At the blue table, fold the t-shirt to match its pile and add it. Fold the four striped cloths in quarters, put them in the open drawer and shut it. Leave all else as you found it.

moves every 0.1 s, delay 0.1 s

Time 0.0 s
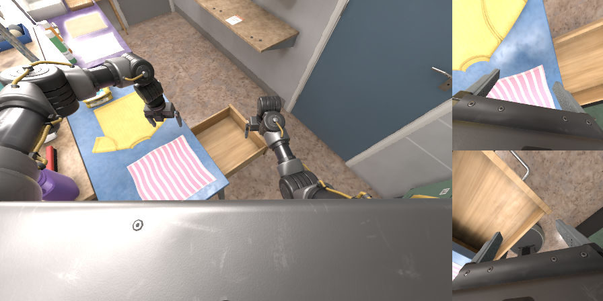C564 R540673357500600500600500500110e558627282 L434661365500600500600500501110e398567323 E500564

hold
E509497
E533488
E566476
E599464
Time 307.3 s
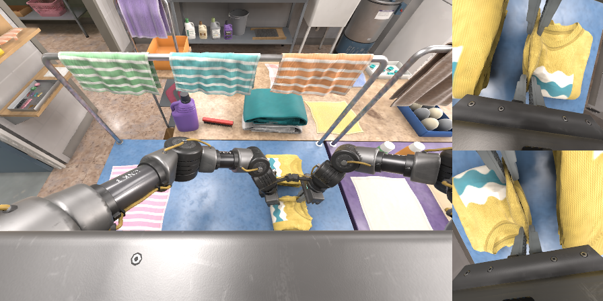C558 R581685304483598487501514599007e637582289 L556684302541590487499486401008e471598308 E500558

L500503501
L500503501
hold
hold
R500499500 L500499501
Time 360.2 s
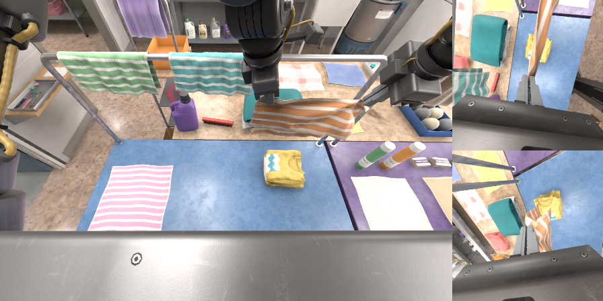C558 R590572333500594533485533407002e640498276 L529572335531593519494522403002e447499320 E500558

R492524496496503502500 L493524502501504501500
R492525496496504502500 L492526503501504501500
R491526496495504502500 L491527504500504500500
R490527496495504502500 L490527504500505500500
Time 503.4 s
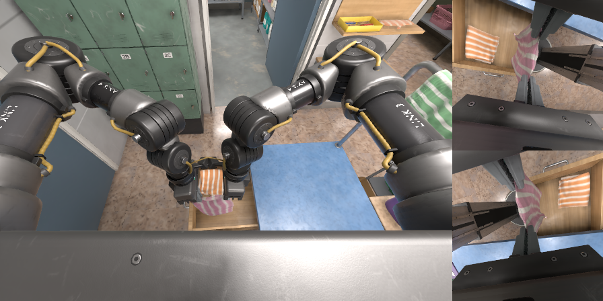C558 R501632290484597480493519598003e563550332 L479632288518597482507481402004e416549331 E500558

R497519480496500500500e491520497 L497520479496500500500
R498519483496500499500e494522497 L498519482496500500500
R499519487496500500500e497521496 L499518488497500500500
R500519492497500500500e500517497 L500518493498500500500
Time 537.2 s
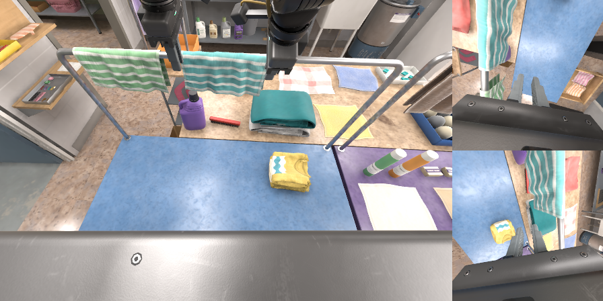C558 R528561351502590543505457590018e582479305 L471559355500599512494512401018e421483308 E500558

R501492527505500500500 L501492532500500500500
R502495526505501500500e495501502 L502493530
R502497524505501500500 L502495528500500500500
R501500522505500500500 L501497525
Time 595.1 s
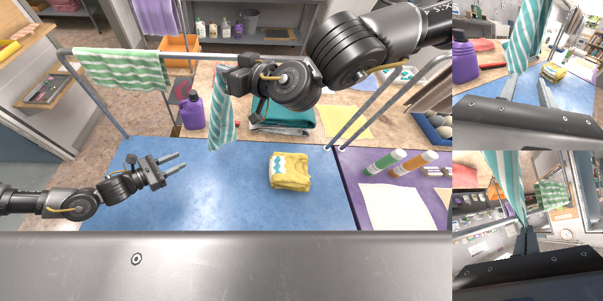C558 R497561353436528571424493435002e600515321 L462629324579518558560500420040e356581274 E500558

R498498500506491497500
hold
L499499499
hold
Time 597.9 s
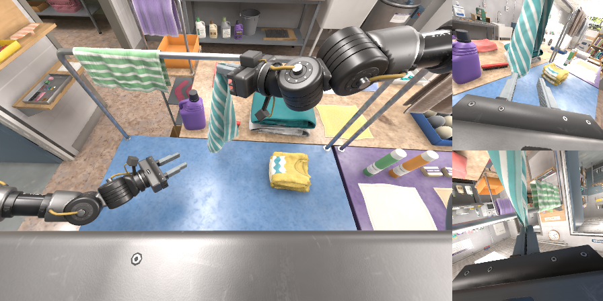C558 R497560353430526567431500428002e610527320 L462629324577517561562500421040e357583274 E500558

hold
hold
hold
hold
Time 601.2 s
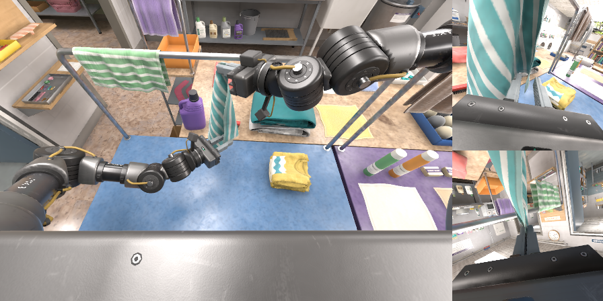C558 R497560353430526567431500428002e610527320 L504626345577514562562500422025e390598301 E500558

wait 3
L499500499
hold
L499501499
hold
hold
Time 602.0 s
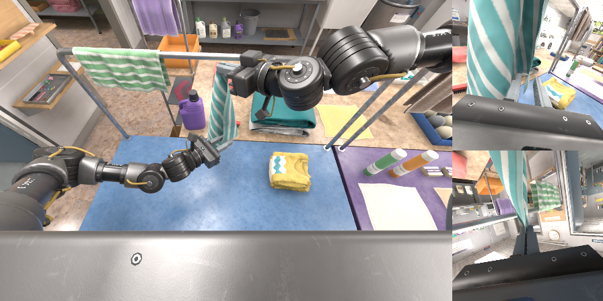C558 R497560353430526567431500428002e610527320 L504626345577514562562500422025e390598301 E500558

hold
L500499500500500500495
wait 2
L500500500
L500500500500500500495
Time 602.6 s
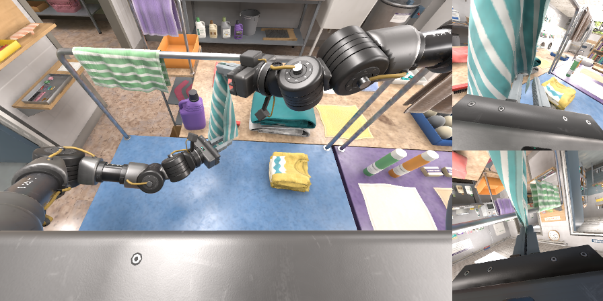C558 R497560353430526567431500428002e610527320 L504626345577514562562500422020e390598301 E500558

hold
L500500500500500500495
hold
L500500500500500500497
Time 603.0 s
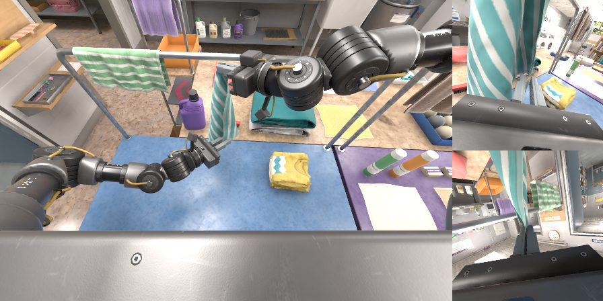C558 R497560353430526567431500428002e610527320 L504626345577514562562500422010e390598301 E500558

hold
L500500499500500500497
hold
hold
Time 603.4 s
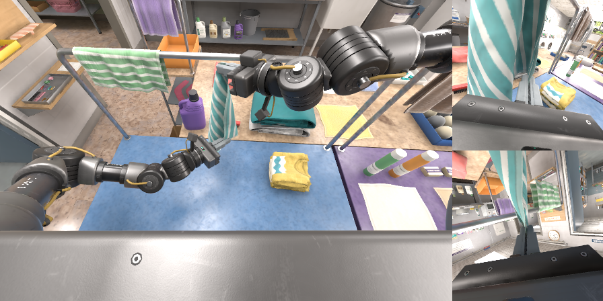C558 R497560353430526567431500428002e610527320 L504627345577514562562500422002e390598301 E500558

hold
hold
L500500500500500500505
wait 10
R503500499498504502500 L495499499498501502500
R505501499495508503500 L491498498497502503500
R506502498493510504500 L488497498497503504500
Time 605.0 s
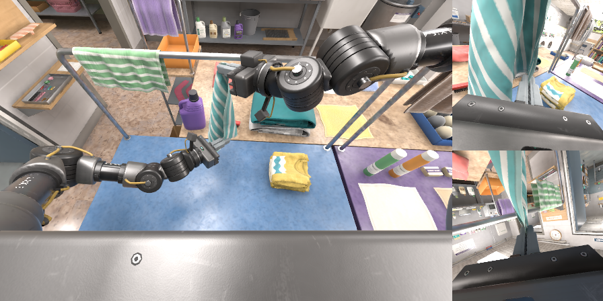C558 R498560353432526568429497430002e609527320 L502626345578516561562500421002e389597301 E500558

R506502498492510504500 L488497497496503504500
R506502498492510504500 L488496497496503504500
R506502498492511504500 L488497497496503505500
R507502497491511504500 L488497496497503505500e487476505
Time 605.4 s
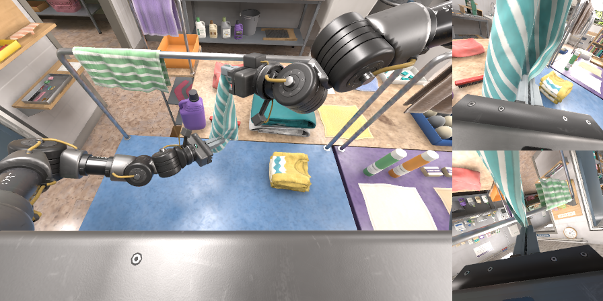C558 R500561353440530574420486441002e602514320 L498625344579524557559499419002e383590302 E500558

R507502498491512505500 L487497496497503506500e488476505
R507502498491512505500 L487497495497504506500
R507502497491512504500 L486497495497503507500
R508502497491513504500 L486496495497503508500
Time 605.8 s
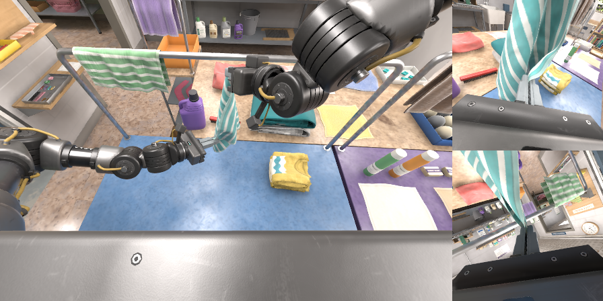C558 R503562351450535579414473457002e585494316 L493624342579533552555500416002e378581303 E500558

R508503497490514505500 L486496495498503508500
R508503497490514506500 L486496494498504508500
R509504497490513506500 L486496493497504508500
R509505497490513505500 L486494493497504508500
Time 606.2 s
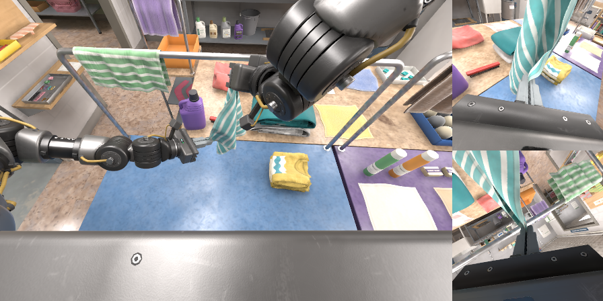C558 R506563350462543582410463477002e566479307 L487622340577543547551504414002e373572303 E500558

R509506496490514505500e475485483 L486494494497503509500
R508506495490514506500e478487484 L485494493497503509500
R507506495490514506500 L484493493497504509500
R506506495490514506500 L485493493497504508500
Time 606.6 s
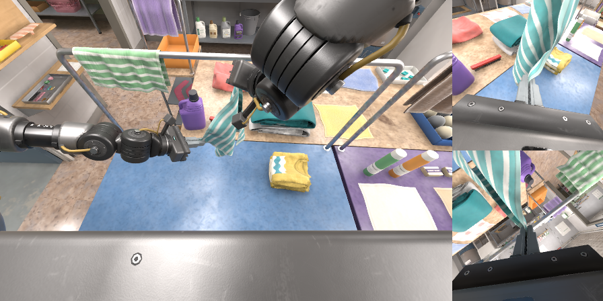C558 R510566348473552581411454500002e556474300 L480620337573554542546506412002e369562303 E500558

R506506495490513506500 L486492494497504508500
R506507495489513506500 L487493494497504509500
R506507495489514506500 L488493494497504509500e500470504
R505507495489514506500 L489493494497504509500
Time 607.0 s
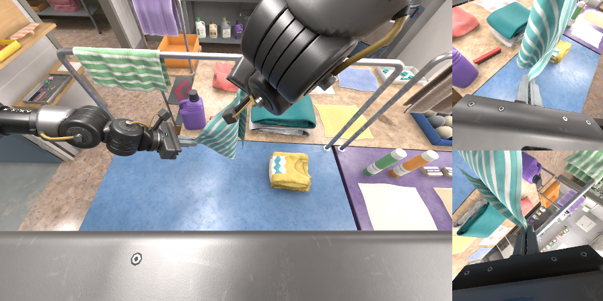C558 R512568347484562577418448524002e553472297 L474617334568564536541507409002e368551303 E500558

R503507494489514506500 L489492494497504509500
R502507494489514506500 L488493495498505510500
R502507494489514506500e499498500 L488494496498507510500
R502508494489514506500 L488494497498507511500
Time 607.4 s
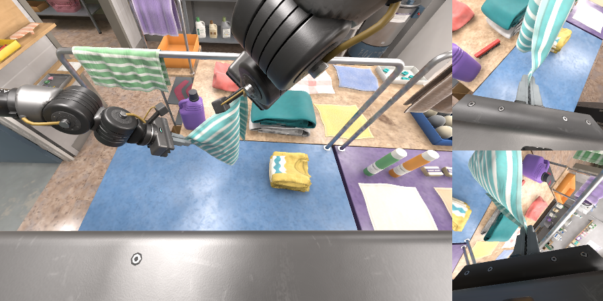C558 R513571344493572569430447548002e554471297 L469614332562573529533509406002e369539304 E500558

R503508493490514506500 L488494498498507511500
R503510492490513506500 L489494499498508511500
R502510492490513506500 L489494500498508510500
R502510491489513506500 L489494500499508510500
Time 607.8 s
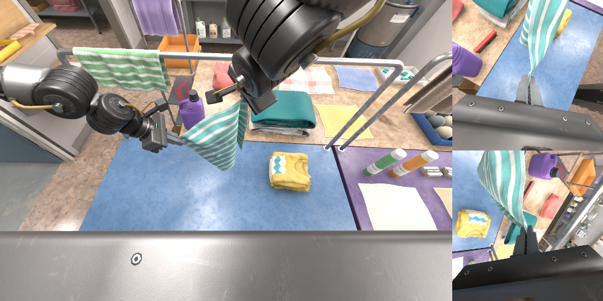C558 R514575341499581559445450567002e554472297 L464612331553582521521511403002e371530306 E500558

R502511491489513505500 L489495500499507510500
R501512490490514505500 L489495501498507510500
R501512490490514506500 L490495501498507510500
R501513490490513506500 L490494502498508510500
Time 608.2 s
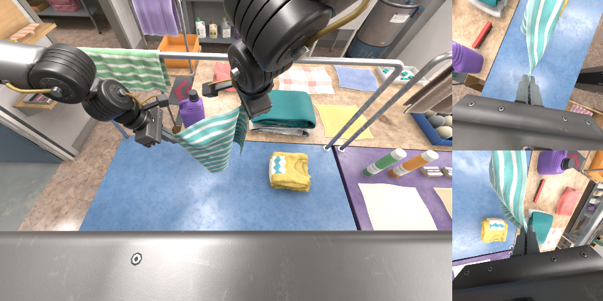C558 R515580338502589546464458583002e556474301 L460610332543589514510511401002e375523307 E500558

R501514489490512506500 L490494503499508510500
R500514489491512505500e504508508 L491494504499507510500
R500514489491513505500e504508508 L491495504499507510500
R499514489491512505500e505509510 L491495503498506509500
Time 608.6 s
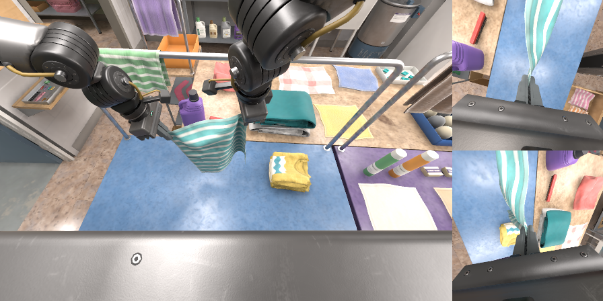C558 R515585333502594533482468593002e559477305 L456607333531595508498510400002e380516309 E500558

R498514488491512505500 L492495504498506509500
R498514488491511505500 L493494505499507509500
R498515489491511505500 L493494505499507509500
R498515489492511505500 L494495505499506509500
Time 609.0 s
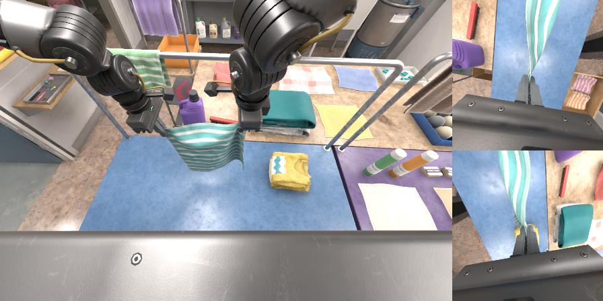C558 R514591328500598521500479598002e561482309 L452605335519598504487507401002e387510311 E500558

R497514489492511505500 L495495505499506508500e519486504
R496514489492510505500 L495495504499506508500
R495513489492510505500 L495494505499505508500
R495514489493510504500 L496494505499505508500
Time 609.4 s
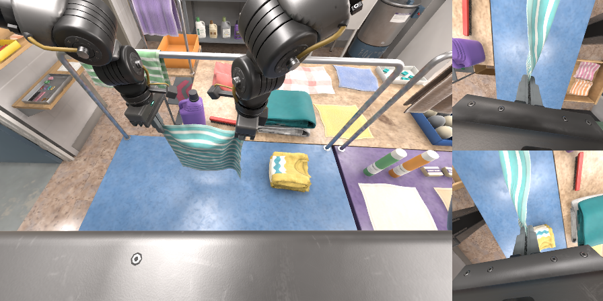C558 R512597324495599510517491598002e564488314 L450603337508600501479503402002e394505313 E500558

R496513491493509504500 L498496504498505506500
R497508494 L498497503499503504500
R499503497498502501500
hold
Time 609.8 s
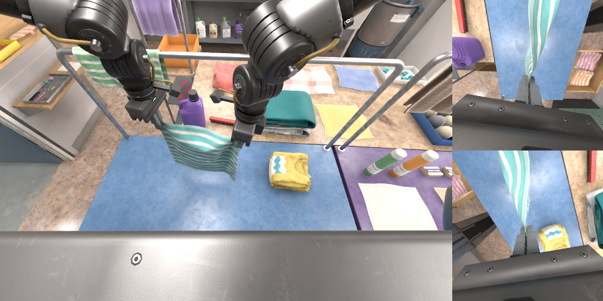C558 R511601321491600503527500596002e566493318 L449601338500600500473500404002e399502314 E500558

R499499499
L500500499
hold
hold
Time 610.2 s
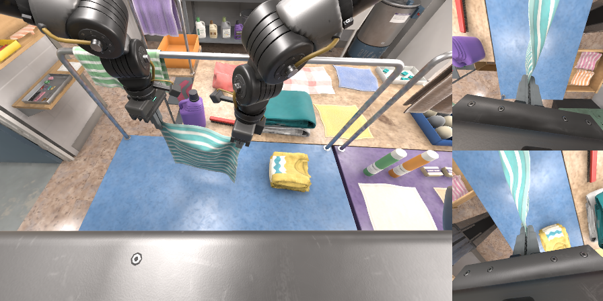C558 R511601321492600502527500596002e566493318 L449601338500600500474500404002e400502315 E500558

hold
hold
hold
hold
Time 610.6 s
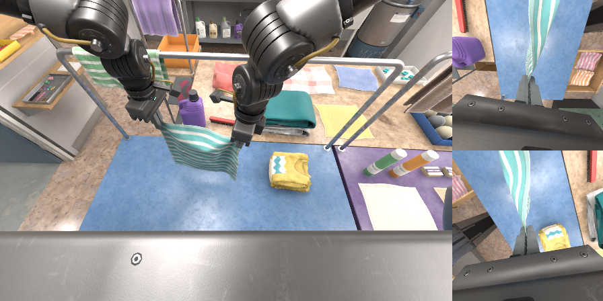C558 R511601321492600502527500596002e566493318 L449601338500600500474500404002e400502314 E500558

B500500507
B500500519
L499500499 B500500535
B500500548
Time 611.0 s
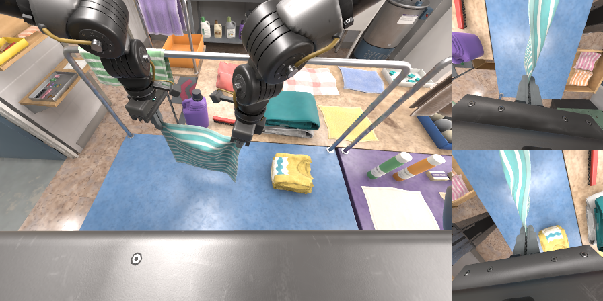C558 R511601321491600502527500596002e567493317 L449601338500600500474500404002e400502316 E500558

R496500499 L496500499 B500500559
B500500566
B500500572
L500499499 B500500573
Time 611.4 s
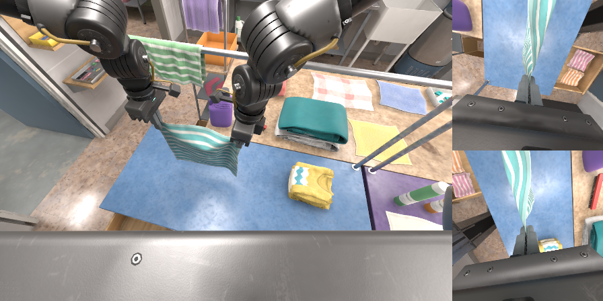C558 R511601321492600502527500596002e569493316 L449601338500600500473500404002e403502317 E500558

B500500570
B500500565
B500500556
L501500500 B500500545
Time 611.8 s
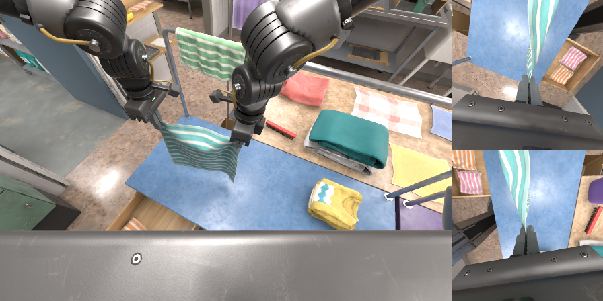C558 R511601321492600502527500596002e568493317 L449601338500600500473500404002e402502316 E500558

B500500532
L503500500 B500500517
R503500500 L504500500
hold
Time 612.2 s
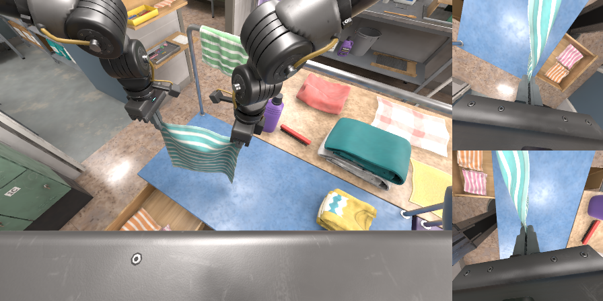C558 R511601321492600502527500596002e567493318 L449601338500600500473500404002e400502315 E500558

hold
hold
hold
hold
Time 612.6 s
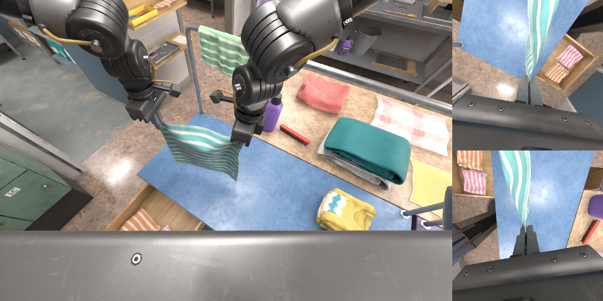C558 R511601321491600502527500596002e566494318 L449601338500600500473500404002e400502314 E500558

hold
hold
hold
hold
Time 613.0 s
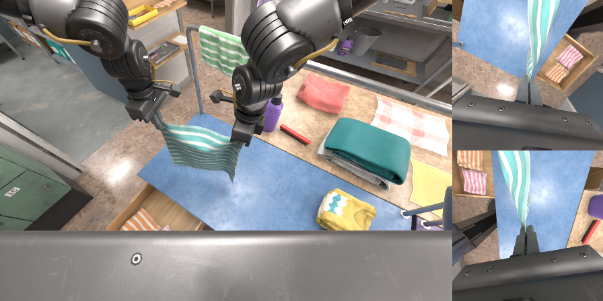C558 R511601321492600502527500596002e566494318 L449601338500600500473500404002e400502315 E500558

hold
hold
hold
hold
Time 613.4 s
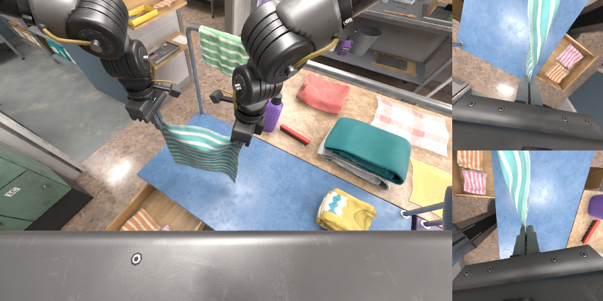C558 R511601321492600502527500596002e566494318 L449601338500600500473500404002e400502315 E500558

hold
hold
hold
hold
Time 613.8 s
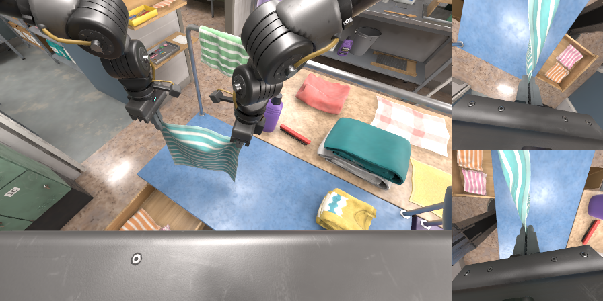C558 R511601321492600502527500596002e566494318 L449601338500600500473500404002e400502315 E500558

hold
hold
hold
hold
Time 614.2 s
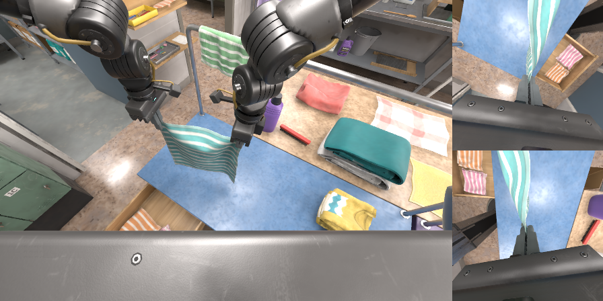C558 R511601321492600502527500596002e566494318 L449601338500600500473500404002e400502315 E500558

hold
hold
hold
hold
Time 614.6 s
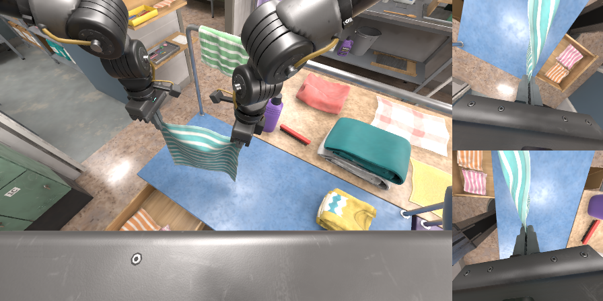C558 R511601321492600502527500596002e566494318 L449601338500600500473500404002e400502315 E500558

hold
hold
hold
hold
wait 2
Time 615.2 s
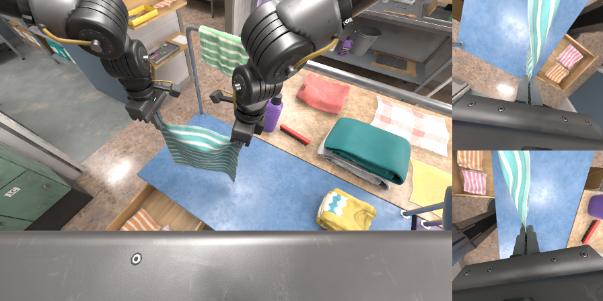C558 R511601321492600502527500596002e566494318 L449601338500600500473500404002e400502315 E500558

hold
R496502495500501500500 L497502500500502500500
R492503490500503500500 L494504500500503500500
R490505488500504499500 L491505500500504500500
R489505489500504499500 L491505500500504500500
R489506489499504500500 L492506501500504500500
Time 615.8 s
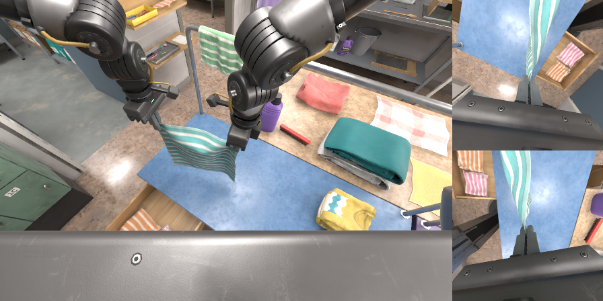C558 R508603318492600503530500595002e562494318 L447602338500600500470500405002e398503314 E500558

R491507489499505500500 L493507502500505500500
R492508490500505500500 L495508503500505500500
R492508491500505499500 L495509503500505500500e495512503
R491509492500505499500 L495509504500505500500e494513503
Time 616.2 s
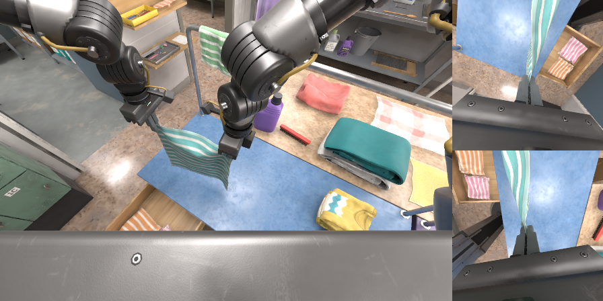C558 R504606314493600503537500593002e557496319 L444605339500600500463500407002e396505314 E500558

R491510492500506499500 L495510505500506500500e495513504
R492510493500506500500 L496510506501506500500e497512504
R493511495499506500500 L497511506501506500500e500510504
R494512496499506499500 L498512506500506500500
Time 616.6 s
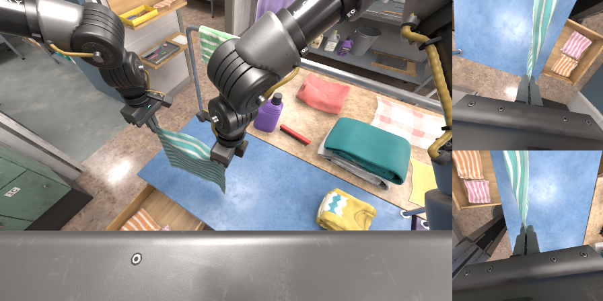C558 R501610310494600503544500590002e551499320 L442610341500600500456500410002e395510316 E500558

R495513497500506499500 L499512506500506500500
R496514500500505500500 L500514508500505500500
R498515502500504500500 L501515510500504500500
R501514506500503500500 L504515511501503500500
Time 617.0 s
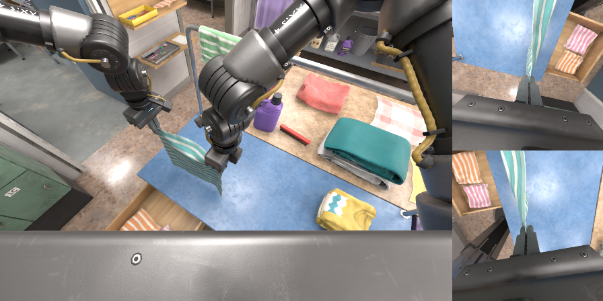C558 R498615309495600503551500586002e546504321 L441615344500600500449500414002e395514318 E500558

R505513510501502500500e499508503 L507513513
R509510514502501499500 L510510515502501499500
R512508516 L512507517
R512507517502500499500 L512507517502500499500
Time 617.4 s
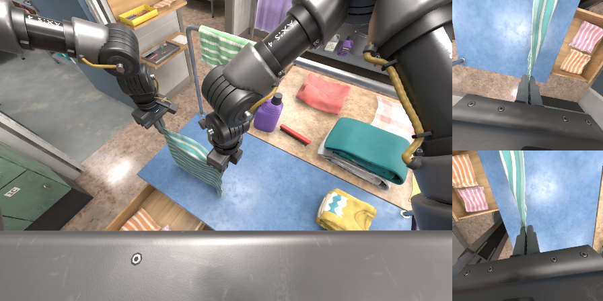C558 R500620313496600504554499584002e545507323 L444620349501600501446501416002e399518321 E500558

R511509517502500499500e511512507 L511509517503500499500
R510511516502500498500e511518509 L510511517503500498500
R510512516502501498500 L509512516503500498500
R509513515503500499500 L509513514503500498500
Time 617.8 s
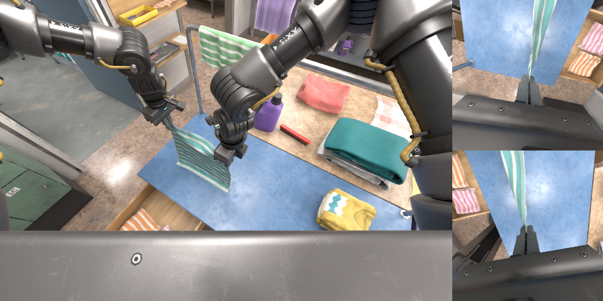C558 R504624320498600506554496584002e550512326 L448624356502600504446505416002e403522324 E500558

R509514514503500499500e508517507 L509514513503500498500
R509514513e511522508 L509514513503500498500
R509514513502500499500e510520507 L509514514
R509514513502500499500e504515504 L509514513502500499500
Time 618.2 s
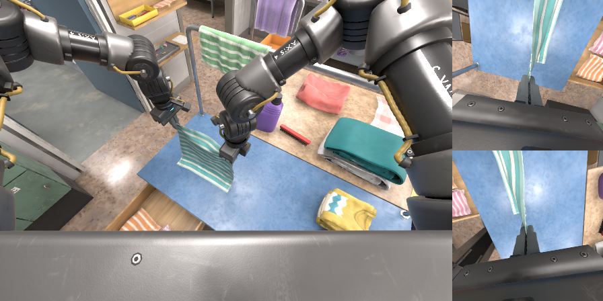C558 R508630326500600509554492584002e554519329 L452630362505600508447509416002e406527326 E500558

R509514513502500499500e503512503 L509514513502500499500
R508514513502500499500e507515504 L508513512503500499500
R507513512502500499500e510520505 L508513512503500498500
R508513511e509519504 L507513512
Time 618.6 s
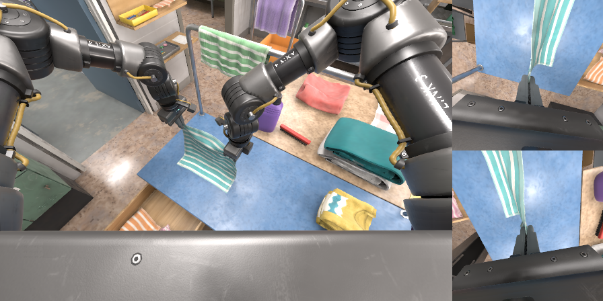C558 R512635331501599512553489584002e556525330 L456635367506599510447512416002e411532328 E500558

R508512511502500499500e507514503 L507513511502500499500
R507512511 L508513511502501499500
R506512511502500499500e505514502 L507512510502501499500
R506512510e507518502 L506512509502500499500
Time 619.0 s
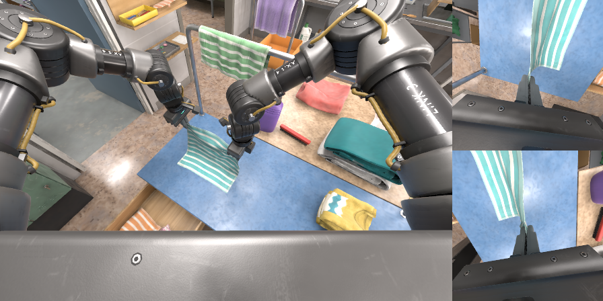C558 R515641336502599514553487584002e559532332 L459641372508599513447515417002e414537330 E500558

R506512509501500499500e508518502 L506511509e503516503
R506511509501500499500 L506511509502500499500
R507511508502500499500 L506511509
R506511508 L505510508502500499500
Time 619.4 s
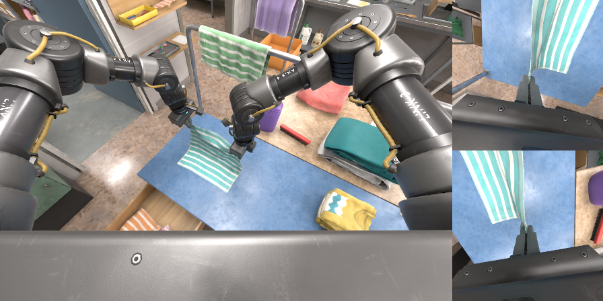C558 R517646340504599515553485583002e562539332 L461646376510598515447518417002e416543331 E500558

R505510507 L505509508
R504509507501500499500 L504509506501500499500
R504508506 L504508506501500499500
L502505504
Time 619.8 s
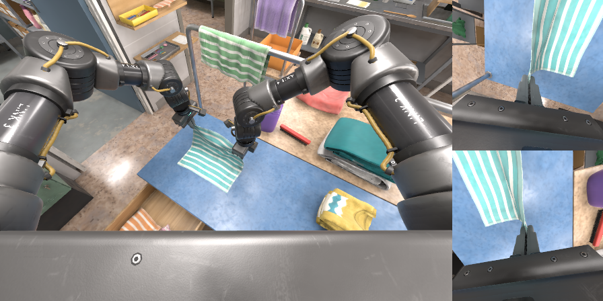C558 R520650344505598517553483583002e563542333 L463650379511598517447520418002e419547331 E500558

hold
R500500500 L500500500
hold
hold
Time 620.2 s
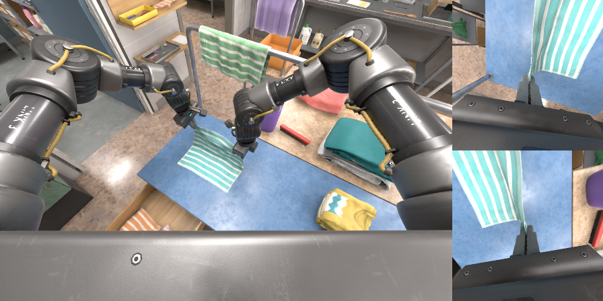C558 R520651344505598517553483583002e563543333 L464651380511598517447521418002e420549331 E500558

hold
hold
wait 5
R500503499503501498500 L499503499503500498500
R499506497507500496500e488510500 L498506498507500496500
